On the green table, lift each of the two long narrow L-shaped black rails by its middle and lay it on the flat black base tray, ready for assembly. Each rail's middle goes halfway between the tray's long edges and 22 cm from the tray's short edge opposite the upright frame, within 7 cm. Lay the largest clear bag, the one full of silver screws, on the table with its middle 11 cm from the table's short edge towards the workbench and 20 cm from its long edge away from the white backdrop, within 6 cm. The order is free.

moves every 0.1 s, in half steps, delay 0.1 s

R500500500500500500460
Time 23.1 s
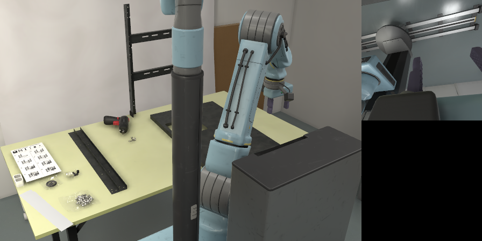C527 R576644551500600500585500553072e546558485

R484504502500500500460
R460510506500500500460
R432514511500500500460
R414518513
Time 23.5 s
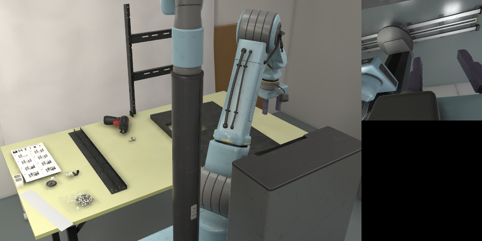C527 R570646552500600500585500553046e545558485

R402522515
R398524515
R398524515
R398522515
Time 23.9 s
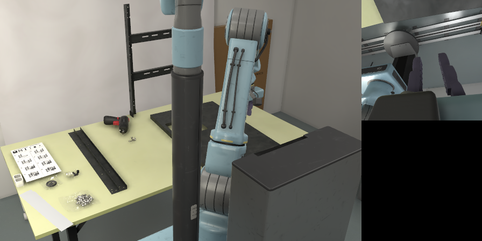C527 R549651555500600500585500553025e538557487

R398522517
R400524515
R398524515
R398524515
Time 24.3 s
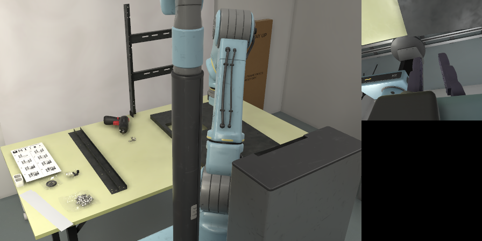C527 R527656558500600500585500553025e530558491

R400522515500502500500
R398522515
R398524515
R398524515
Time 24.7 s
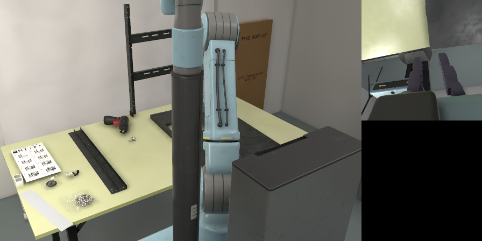C527 R504661561500600500585500552025e521561497

R400524515
R398524515
R398524515
R398524515
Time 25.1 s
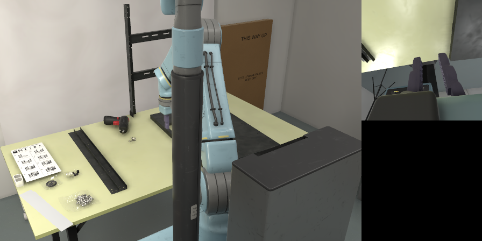C527 R482666564500600500585500552025e510566504

R398524515e450536530
R400524515e450538530
R400524515
R398524515
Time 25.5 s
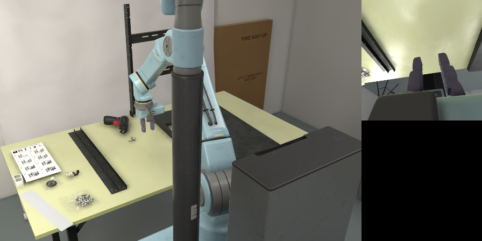C527 R460671567500600500585500552025e498574511

R398526513
R400526513500502500500
R402528515
R402532515
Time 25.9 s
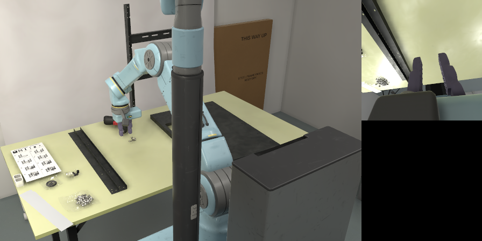C527 R438677570501600499586500551025e484584515

R414534513
R426534511
R440534509
R456530506
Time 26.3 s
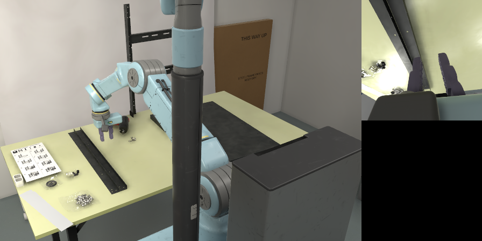C527 R420684572501600499586500551025e471599518

R474520504
R490510502
hold
hold
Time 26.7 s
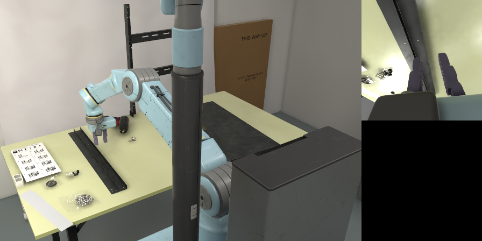C527 R415688573500600500586500551025e466606519

R500502500
R502518502
R504538504
R504548504
R502546502
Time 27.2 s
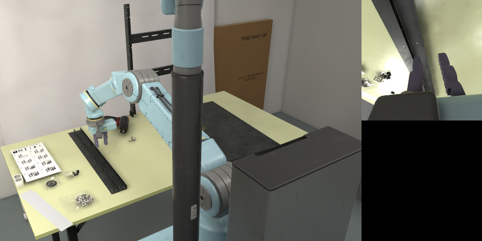C527 R415692573500600500586500551025e466608520

R502538500
R500528500
R500516500
hold
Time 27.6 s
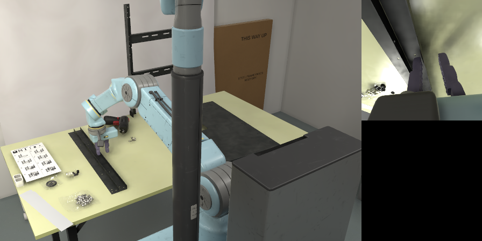C527 R415700574500600500586500551025e465612522

hold
hold
R500500500500500500474
hold
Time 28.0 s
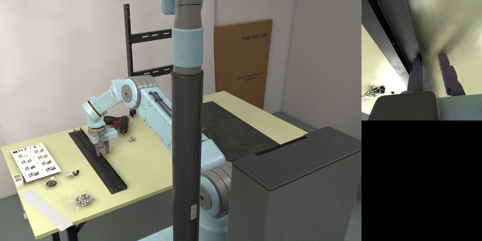C527 R415701574500600500586500551025e465613522

hold
hold
hold
hold
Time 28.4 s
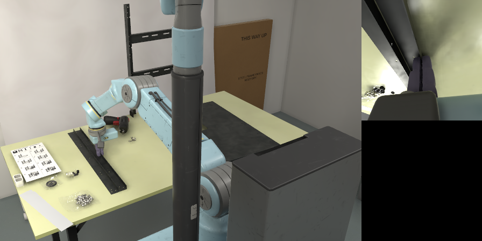C527 R415701574500600500586500551002e465613522

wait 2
R500480500
R504458500
R518438500
R536428498
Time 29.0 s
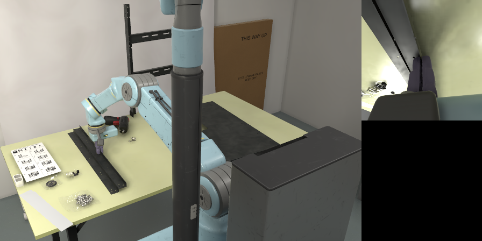C527 R416697574500600500586500551002e466610521

R560432493
R580446491500500500500
R590464489
R588476487
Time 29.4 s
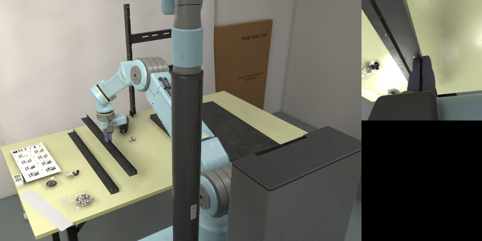C527 R428683573500600500586500551002e475595518

R578484489
R566488491
R538494494
hold
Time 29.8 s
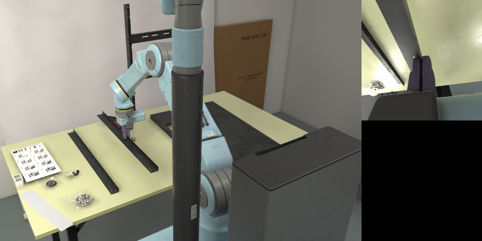C527 R445679570500600500586500551002e486585516

hold
hold
B500499500
R500500500 B500492500
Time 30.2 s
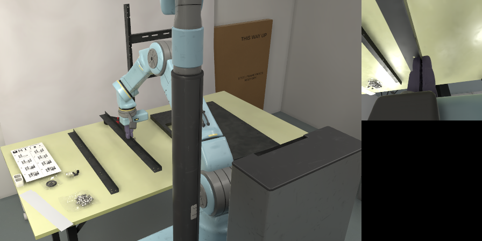C527 R447679570500600500586500551002e487584516

B500478500
B500463500
B500452500
B500447501
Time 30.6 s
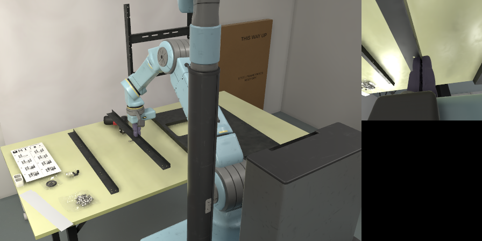C527 R456679576500600500586500551002e494584520

B500447501
B500453501
B500464500
B500478500
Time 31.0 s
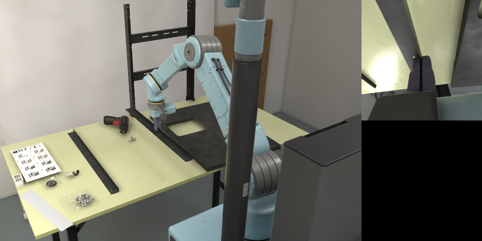C527 R475679588500600500586500552002e513584532

hold
hold
hold
hold
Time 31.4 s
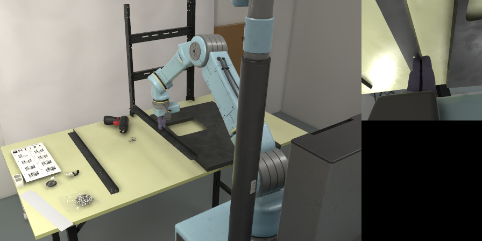C527 R477679589500600500586500552002e518584535

hold
hold
R524498514
R548498530
R572500547500502500500
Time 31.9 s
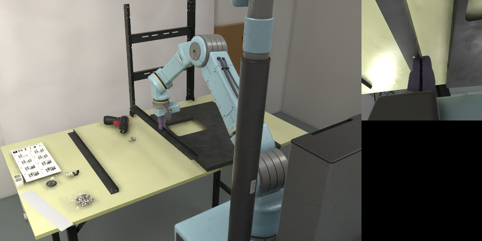C527 R479679590500600500586500552002e519584536

R584500553500504500500
R592498557
R593498559500504500500
R593500561500504500500
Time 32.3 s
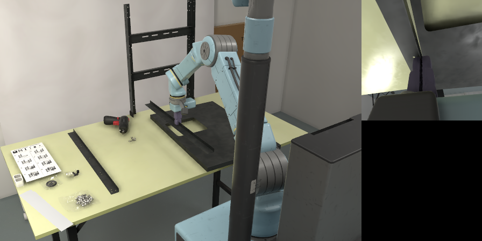C527 R497679602500600500586500550002e528586541

R591502559500504500500
R592510557502504500500
R586522553502504500500
R568534543
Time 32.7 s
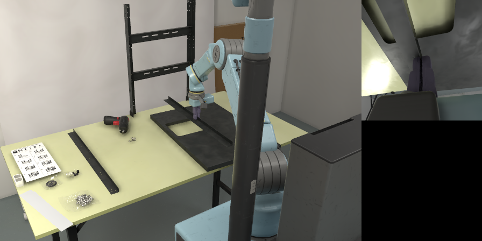C527 R517680615500600500588500548002e538591547

R550544530
R530550518
R514550508
R502538502
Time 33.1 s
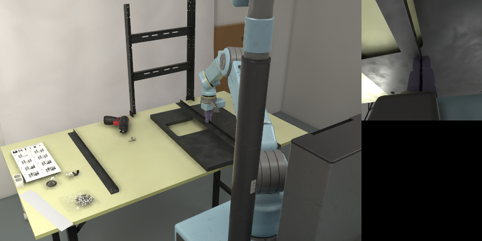C527 R528690622500600500588500547002e544600553

R500528500
hold
hold
R500502500
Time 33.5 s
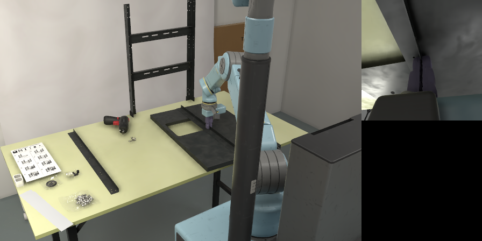C527 R529696623500600500588500547002e544603555

hold
R500504500500500500519
hold
hold
R500500500
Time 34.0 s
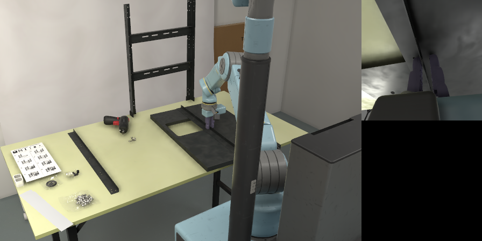C527 R529696623500600500588500547019e544604555

hold
hold
R496472498
R490444496
R466430486
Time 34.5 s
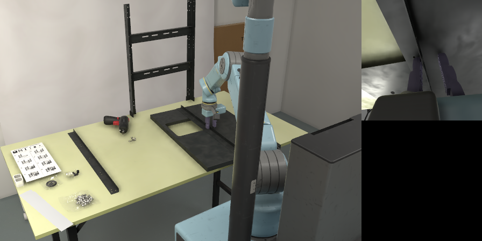C527 R528694623500600500588500547025e544602555

R440436475
R416452465
R404472459
R398488457500498500500
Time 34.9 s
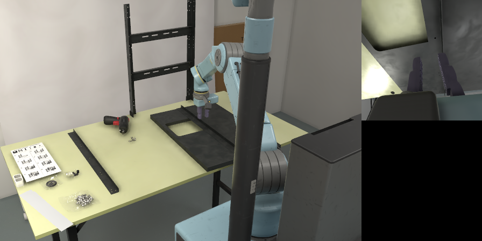C527 R517681617500600500588500547025e538593548

R398494457
R398500457e454496484
R398500457498498500500e452500484
R398500455
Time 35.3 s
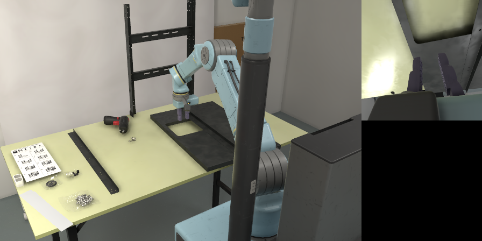C527 R495679608500600501588499548025e526590544

R398500457500498500500
R396500457
R398500457500498502500
R400502457
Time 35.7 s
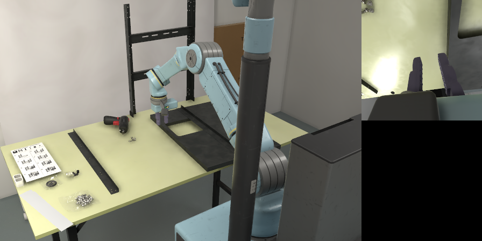C527 R472679598500600500587500549025e514591539

R398502457500498500500
R396500455
R398500457500498500500
R398502457
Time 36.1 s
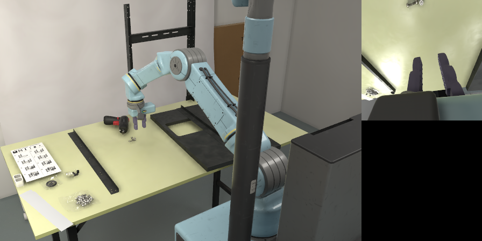C527 R450679588500600500587500550025e501595534

R396504455500498500500
R398508455
R404514459
R414522463
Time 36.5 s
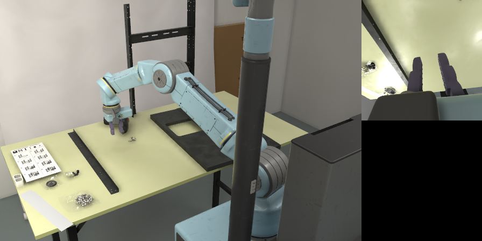C527 R428680578500600500586500551025e487604529

R426528467500498502500
R444530478
R460526484
R480516492
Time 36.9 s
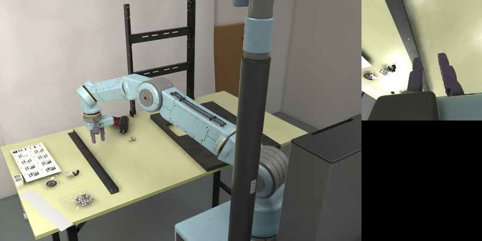C527 R412685571500600500585500552025e477618525

hold
hold
R498520500
R498540498
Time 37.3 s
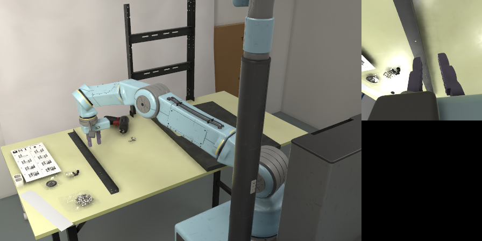C527 R409687570500600500585500552025e475621524

R498550498
R498544500
R500538500
R500528500
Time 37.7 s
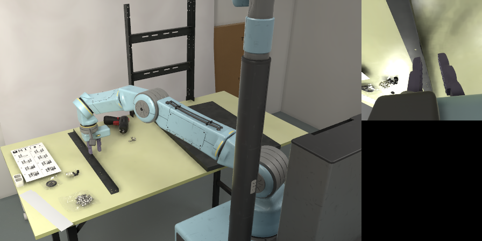C527 R409697569500600500585500552025e474626525

R500514500
R500506500
hold
hold
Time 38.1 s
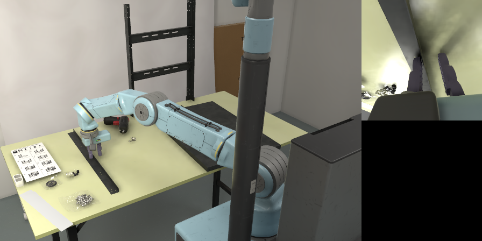C527 R409701569500600500585500552025e474628525

R500500500500500500475
hold
hold
hold
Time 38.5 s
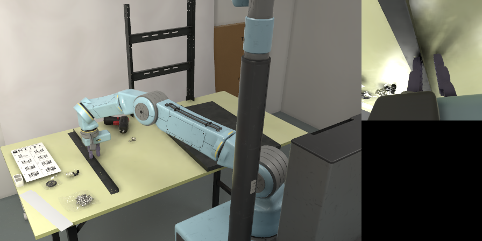C527 R409701569500600500585500552013e474628525

hold
hold
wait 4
R498500498
hold
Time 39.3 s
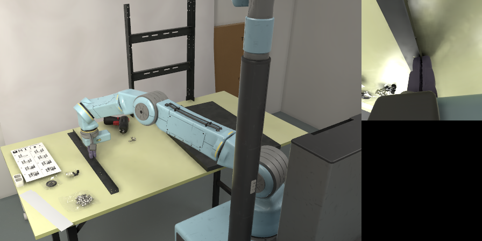C527 R409701569500600500585500552002e474628525

hold
hold
R500488500
R500474500
R500458502
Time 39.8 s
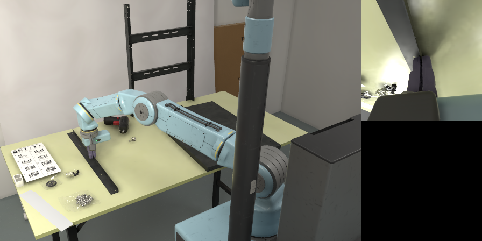C527 R409700569500600500585500552002e474628525

R500450502
R498448500
R500452500
R500472500
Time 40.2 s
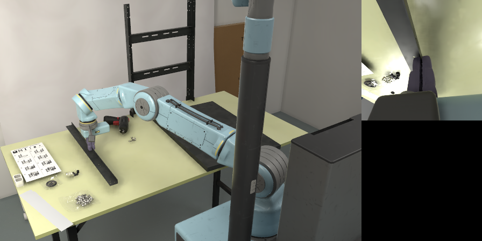C527 R409690569500600500585500552002e474623524

hold
R500500500
hold
R504498502
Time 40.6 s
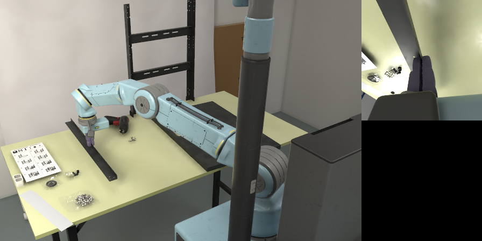C527 R409687569500600500585500552002e474621524

R526494508
R552488514
R578482519e554422522
R594482521
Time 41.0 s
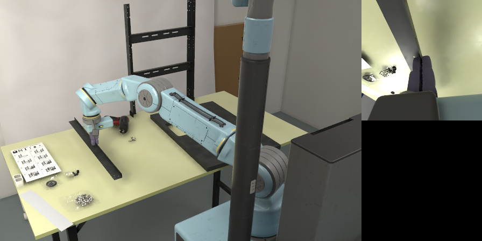C527 R414686571500600500585500552002e478614525

R604480525
R604480527500502498500
R606482533
R602484535498502500500
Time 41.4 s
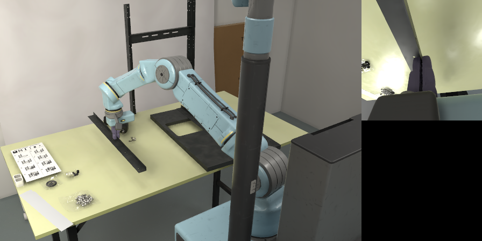C527 R436682577500600501586500552002e493598529

R600488537
R602490541500502500500
R602492543
R600494545500502500500
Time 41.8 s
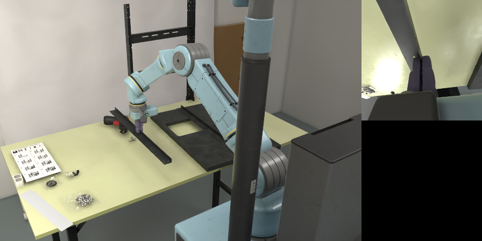C527 R458680585500600500586500551002e506589533

R598498549500504500500
R598498551
R596498551500502498500
R600498553
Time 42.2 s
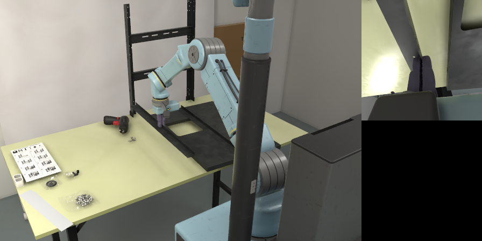C527 R479679596499600500587500549002e518587538

R600500553500502500500
R596500551
R598498551500502500500
R596498549
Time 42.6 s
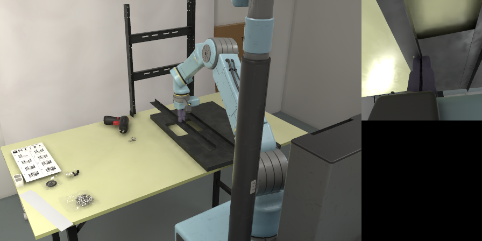C527 R501679608500600500588500548002e530589543

R598500551500502500500
R596504551
R592512549502502500500
R586524545
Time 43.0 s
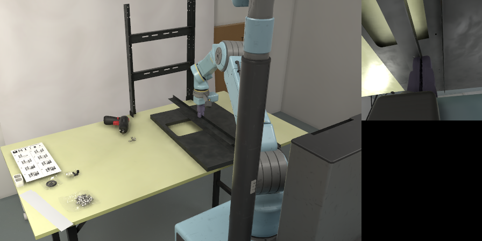C527 R521680619500600500588500547002e541593549

R568536535
R550548524
R528550514
R512546506
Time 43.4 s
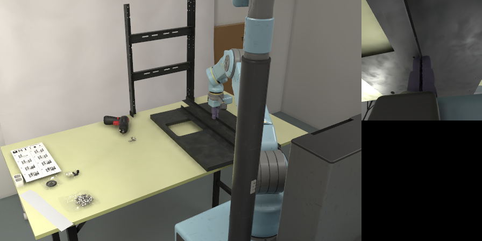C527 R537687627500600500588500547002e548602555

R502536502
R500524500
R500512498
hold
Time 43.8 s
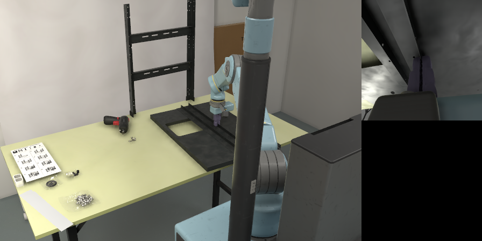C527 R538696628500600500588500547002e549607557

hold
R500504500498500500519
hold
R500502500500500500500
hold
